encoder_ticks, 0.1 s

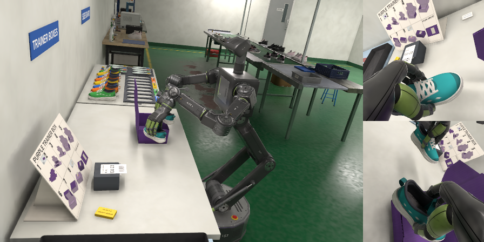R joints 71 21 -68 104 59 -73 25, 467 52 153, 2 2 -100, 61 79 3, 45, tips 15 19 125, 21 81 126, 5 77 126, -12 76 121, -28 76 109. L joints 67 48 -57 99 40 -96 68, 567 305 166, 1 1 -100, -85 -52 -1, 44, tips 15 -15 125, 22 -75 126, 4 -74 125, -12 -74 122, -27 -73 109. Torso joints 394. Base. Camera 806 1706 839, -24 -89 -39, -97 21 12
2857,2285,1269,3232,2719,1222,2334,45,15,19,125,21,81,126,5,77,126,-12,76,121,-28,76,109,2814,2592,1405,3172,2506,957,2822,44,15,-15,125,22,-75,126,4,-74,125,-12,-74,122,-27,-73,109,394,0,0,2048

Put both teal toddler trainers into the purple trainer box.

2854,2278,1264,3244,2651,1183,2446,30,17,40,120,20,76,125,5,63,122,-12,74,121,-28,76,109,2796,2628,1418,3227,2544,1003,2757,29,15,-38,120,21,-62,122,4,-68,124,-13,-71,121,-27,-72,109,394,0,0,2048
